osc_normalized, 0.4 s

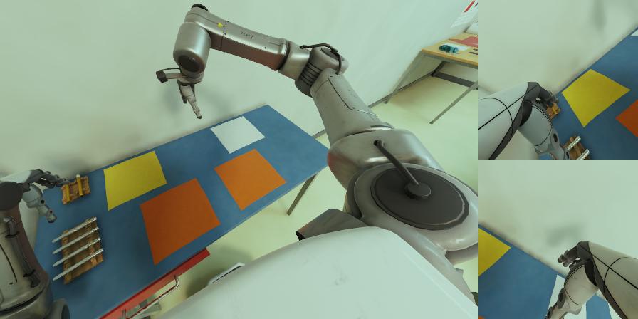R 674 -128 461, -1 0 -100, 100 0 -1, 104, tips 9 -10 133, 25 112 135, 7 113 135, -11 113 131. L 559 331 362, -1 0 -100, -100 0 1, 104, tips 9 10 133, 25 -112 135, 7 -113 135, -11 -113 131. Base. Head -28 50. Camera 127 -35 794, 56 -30 -77, -47 -88 0

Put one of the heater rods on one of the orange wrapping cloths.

[-0.009, -0.007, 0.005, 0.000, 0.000, 0.000, -1.00, 0.000, 0.000, 0.000, 0.000, 0.000, 0.000, 0.000, 0.000, 0.000, 0.000, 0.000, 0.000, -0.009, -0.006, 0.006, 0.000, 0.000, 0.000, -1.00, 0.000, 0.000, 0.000, 0.000, 0.000, 0.000, 0.000, 0.000, 0.000, 0.000, 0.000, 0.000, 0.350, -0.282, -0.285, 0.000, 0.000]
